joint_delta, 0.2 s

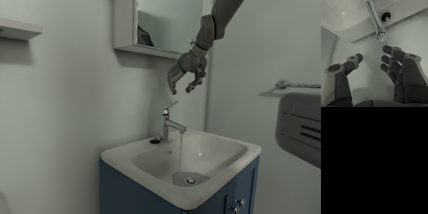R joints -2 27 15 106 1 11 -95, 722 204 1101, 56 27 -78, -25 96 15, 53, tips 0 -46 176, 30 30 178, 0 30 178, -30 30 178. Torso joints 841. Camera -112 365 1132, 99 -9 -15, -9 -100 4

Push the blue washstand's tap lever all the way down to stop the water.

R500525502501504465507488t500512500i500498500m500498500r500498500
